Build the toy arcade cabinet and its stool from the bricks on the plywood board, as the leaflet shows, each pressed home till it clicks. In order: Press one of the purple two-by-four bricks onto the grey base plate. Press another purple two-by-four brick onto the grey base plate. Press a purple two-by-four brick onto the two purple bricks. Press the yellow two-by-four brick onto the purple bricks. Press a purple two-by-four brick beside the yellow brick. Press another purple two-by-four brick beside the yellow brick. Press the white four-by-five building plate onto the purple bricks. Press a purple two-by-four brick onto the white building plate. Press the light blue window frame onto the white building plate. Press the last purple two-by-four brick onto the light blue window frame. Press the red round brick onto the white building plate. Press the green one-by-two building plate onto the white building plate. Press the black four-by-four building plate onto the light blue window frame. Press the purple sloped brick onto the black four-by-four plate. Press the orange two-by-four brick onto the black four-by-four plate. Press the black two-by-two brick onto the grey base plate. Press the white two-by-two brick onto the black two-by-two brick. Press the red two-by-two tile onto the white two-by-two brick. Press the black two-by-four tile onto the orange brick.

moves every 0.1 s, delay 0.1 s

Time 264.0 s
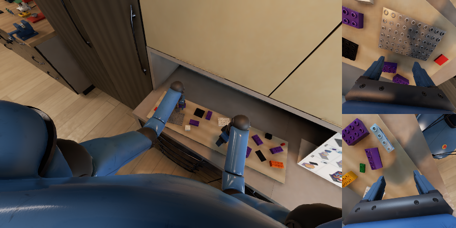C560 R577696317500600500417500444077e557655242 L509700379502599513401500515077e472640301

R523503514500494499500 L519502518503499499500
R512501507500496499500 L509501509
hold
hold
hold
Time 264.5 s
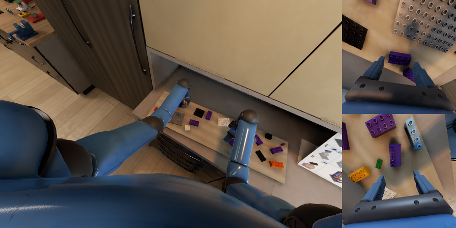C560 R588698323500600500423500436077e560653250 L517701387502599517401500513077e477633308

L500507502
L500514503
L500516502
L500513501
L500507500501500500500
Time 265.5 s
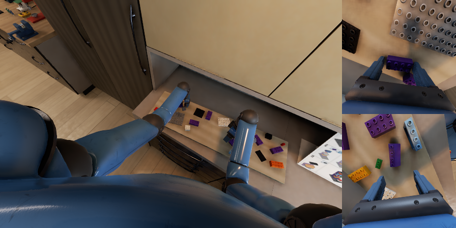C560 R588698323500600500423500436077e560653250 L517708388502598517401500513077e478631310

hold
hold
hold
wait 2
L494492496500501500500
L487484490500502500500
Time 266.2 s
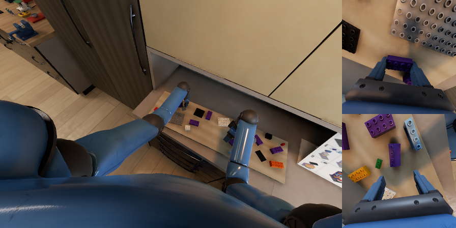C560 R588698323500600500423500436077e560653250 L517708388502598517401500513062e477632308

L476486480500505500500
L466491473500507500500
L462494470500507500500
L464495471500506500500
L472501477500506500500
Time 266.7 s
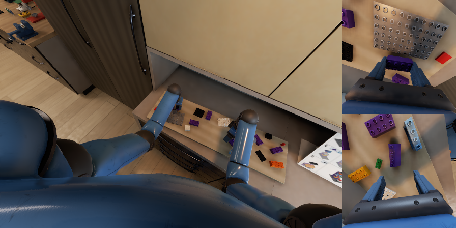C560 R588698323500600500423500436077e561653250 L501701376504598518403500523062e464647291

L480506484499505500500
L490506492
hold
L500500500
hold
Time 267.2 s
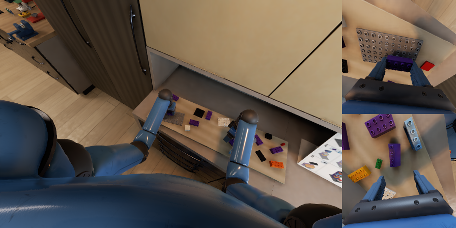C560 R588698323500600500423500436077e560653250 L494703370506598517404501528062e461649286

L500500499
L499502500
L499504500501500500500
L500504500
L500504500
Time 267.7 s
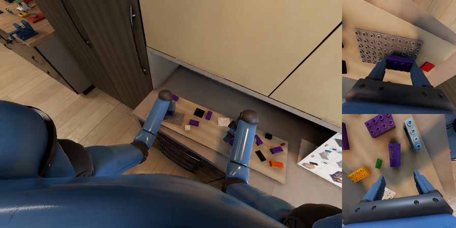C560 R588698323500600500423500436077e560653250 L494705370505598517404500528062e461650286

L500504500
L500504500
L500506500
L499509499499500501500
L498515498498500501500
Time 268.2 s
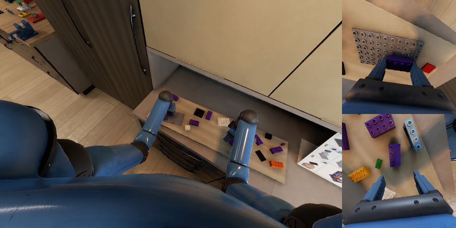C560 R588698324500600500423500436077e560653250 L494706371505598518404500528062e461649287

L498520498497500501500
L498518497
hold
hold
L499509498499500500500
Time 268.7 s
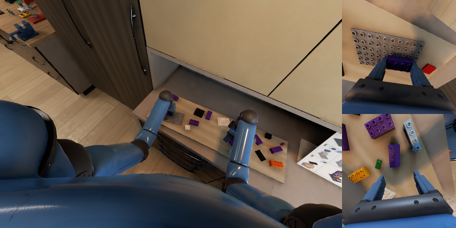C560 R588698324500600500423500436077e560653251 L494707372505598517404500528062e461649288

L500501499501500500511
L500500499
L500499500
hold
L500500499
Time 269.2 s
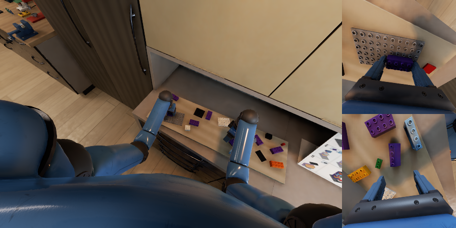C560 R588698323500600500423500436077e560653250 L494706370505598517404500528073e461649286

hold
L500498500
L501487500
L505476498500500500504
L518473492498501500500
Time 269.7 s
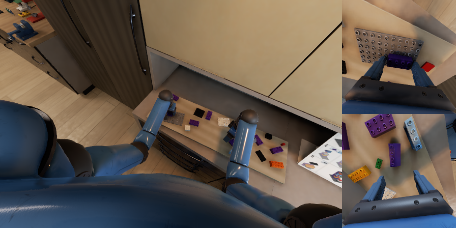C560 R588698323500600500423500436077e560653250 L495701370505598518404500528073e461649286

L531478486496501501500
L540489482495501502500
L545500480495501502500
L546504479494502502500
L546505479494502501500
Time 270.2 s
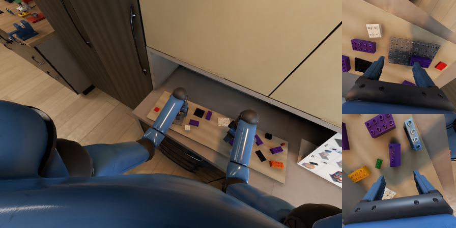C560 R588698323500600500423500436077e560653250 L514696361502599510405499530077e468647288

L545506479495501501500
L543507480496501501500
L534510485496501501500
L523512490497501500500
L511508495498501500500
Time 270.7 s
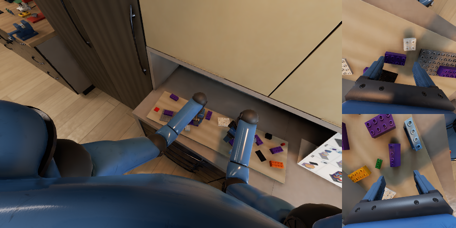C560 R588698323500600500423500436077e560653250 L536701351500600501405499532077e482641292

L503502498
L500499500
hold
hold
hold
L500507501500499499500
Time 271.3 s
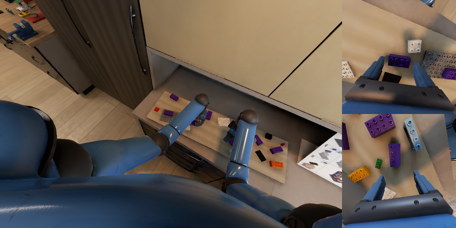C560 R588698323500600500423500436077e560653250 L537702350500600500406500533077e483640292

L499514501500498499500
L499515501500498500500
L500512500
L500507500
hold
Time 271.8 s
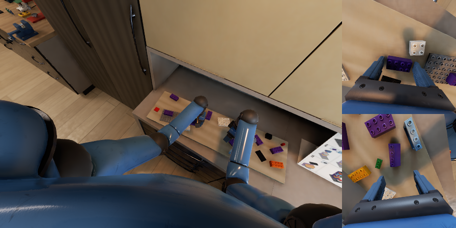C560 R588698323500600500423500436077e560653250 L537708351500600500405500531077e483640293

L500500500
L500500500500500500474
hold
hold
hold
hold
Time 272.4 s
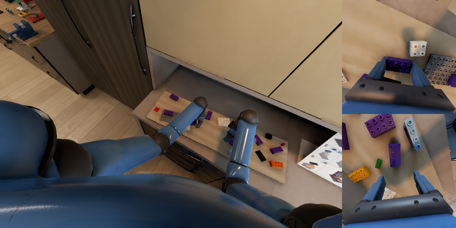C560 R588698323500600500423500436077e560653250 L537708351500600500405500531063e483640293

hold
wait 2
L496489500
L490480502
L476482506
L462490508500499500500
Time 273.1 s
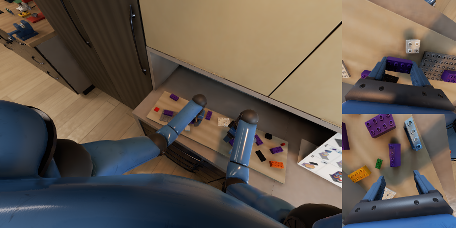C560 R588698323500600500423500436077e560653250 L532702352500600500405500531062e479642292

L455493509
L454494510
L454494510500499501500
L455494510
L456494510500499501500
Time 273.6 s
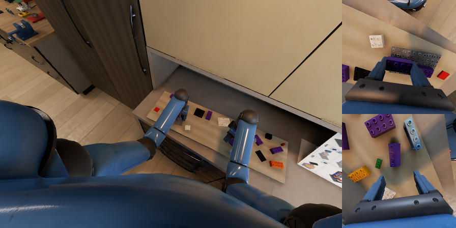C560 R588698323500600500423500436077e561653250 L510699357500600500404500529062e469647289

L458496509
L466501507500499500500
L477506505
L489505503
hold
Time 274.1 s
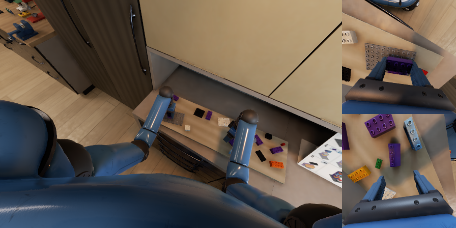C560 R588698323500600500423500436077e561653250 L492699361501600500404500528062e462649287

hold
hold
hold
hold
L500503499
L500506499
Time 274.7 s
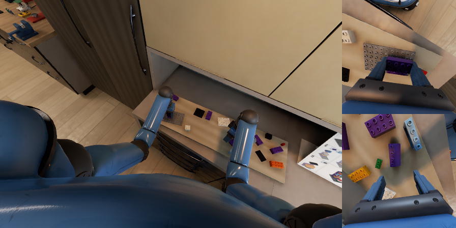C560 R588698323500600500423500436077e560653250 L492700361500600500404500528062e461649287

L500509500
L500511500
L500510501
L500507501
L500505501
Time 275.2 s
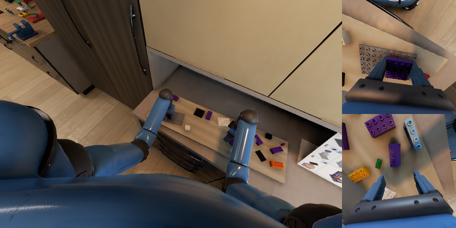C560 R588698323500600500423500436077e560653250 L492705361500600500404500528062e461649287

L500505500
L500506499
L499509499499500500500
L499514498
L498519497498500501500
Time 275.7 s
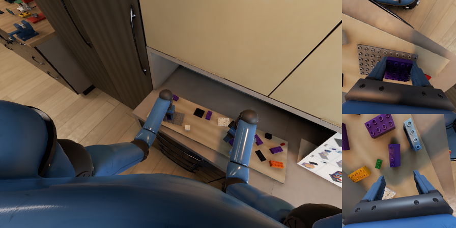C560 R588698324500600500423500436077e560653251 L492707362500600500404500528062e461649288

L498517496
L498517496498500501500
hold
hold
L499508498499500500500
L500501499500500500511
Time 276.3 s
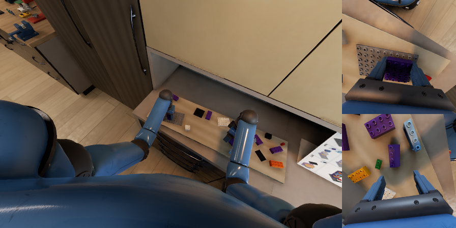C560 R588698324500600500423500436077e560653251 L492707362500600500404500528062e461649289

L500500499
L500499499
hold
hold
hold
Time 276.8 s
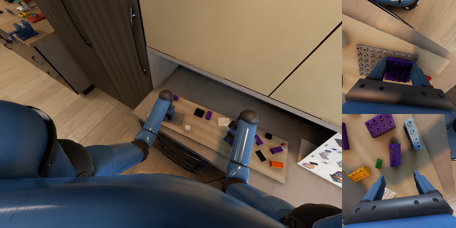C560 R588698323500600500423500436077e560653250 L492707361500600500404500528062e461649287

hold
hold
R501500501 L500498500
R510501506500497500500 L502486500
R522503513500494500500 L506474500501500500470
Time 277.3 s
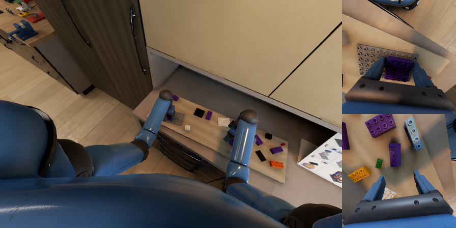C560 R590698325500600500425500434077e561653251 L492704361500600500404500528073e462649287

R533504520500492500500 L521473502504501498500
R539505524500490500500 L536478503507502497500
R541505526501489500500 L547487504509503496500
R540505525501490500500 L552496504509503496500
R532503520500492499500 L553501504509503496500
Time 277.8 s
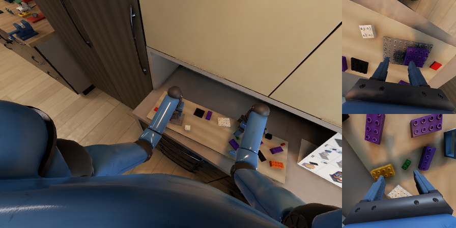C560 R608701336499600500436500423077e570648263 L509695363505599511405501531045e466648287

R523502514500494499500 L553502504510503496500
R512501507 L553502503511504495500
R504499502501499499500 L553502503511504495500
L553501504510503496500
L553502504510503496500
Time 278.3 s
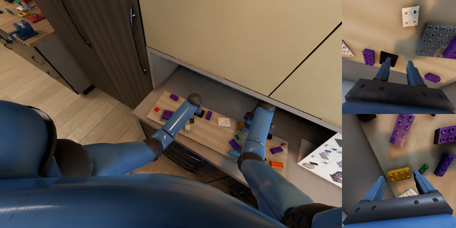C560 R616701341500600500442500418077e577642271 L538696365514595529407502538043e476645288

L553502504510503496500
L551503503509503497500
L540507503508502497500
L527510502507501498500
L513507501504501499500
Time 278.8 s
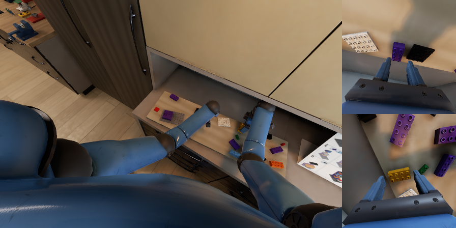C560 R616702341500600500442501418077e576642271 L564699366520588543409500542043e490638290

hold
hold
hold
hold
R500500500 L498508501
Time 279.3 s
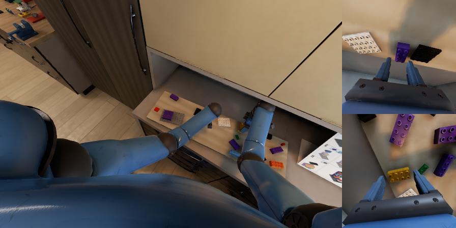C560 R616701341501600500442501418077e576642271 L566700367521587545409500542043e492636290

L496515501500499500500
L497516501
L499513501
L500508500
hold
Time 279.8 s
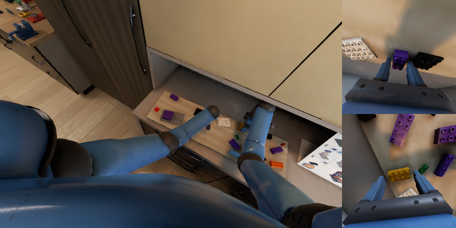C560 R616702341501600500442501418077e576642271 L565707367520587546409500542043e493635292

hold
L500499499500500500476
hold
L500500500
hold
hold
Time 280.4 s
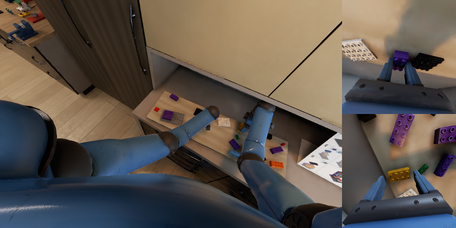C560 R616701341501600500442501418077e576642271 L565707367520587546409500542031e493635292

hold
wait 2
L492491500
L482482500500499500500
L468481500500498500500
L456484501500497500500
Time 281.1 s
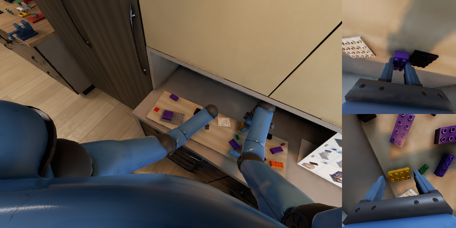C560 R616702341500600500442501418077e576642271 L561703367520587546409500541030e489639289

L451487501500497500500
L450488501500497500500
L449491500500497500500
L448494501500496500500
L448496501500496501500
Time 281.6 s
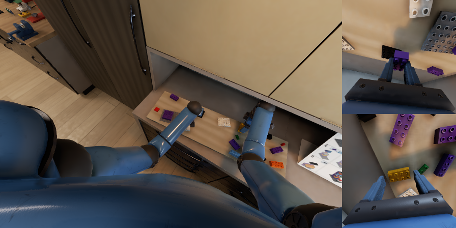C560 R616702341500600500442501418077e577642271 L536696367519587546407500537030e471649281

L449498501500497501500
L449501500500497500500
L449502500
L451504501500498501500
L454505501500497501500
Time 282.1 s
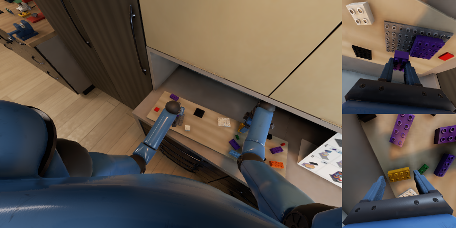C560 R616701341500600501442501418077e577642271 L505695368516587547405501531030e456654270

L462504500
L472503500501498500500
L486501500
L496500500
hold
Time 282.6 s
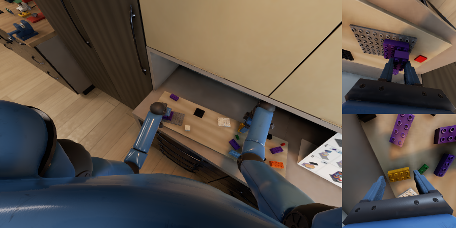C560 R616701341501600501442501418077e577642271 L490697368514586548404500528030e452655266

hold
hold
L500502499
L499505499500501500500
L499505499
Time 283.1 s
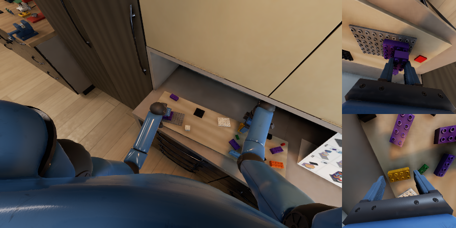C560 R616702341501600500442501418077e576642271 L489698368514587548404500528030e452655265

L500504500
L500504500
L500504500
L500506499499500500500
L499509499
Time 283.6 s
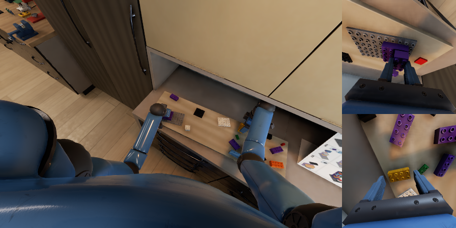C560 R616701341500600501442501418077e576642271 L489700368514586548404500529030e452655265

L499514499497500501500
L498519499496500502500
L498517498
hold
hold
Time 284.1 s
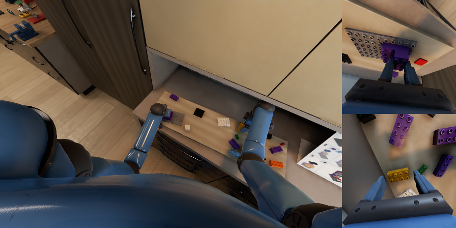C560 R616701342500600501442501418077e576643272 L489701369514587548404500528030e452655267

R499507503499498500500 L499508499498500500500
R498513503499496501500 L500501499500500500500
R498516502 L500500500
R500514500500499500500 L500499500
R500508499
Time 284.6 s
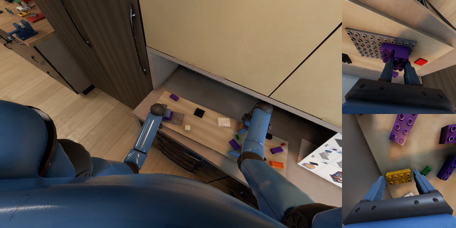C560 R616707341500600500445499416077e577642271 L489700368514587548404500529030e452655265

hold
hold
R500500500500500500475 L500500500500500499511
hold
hold
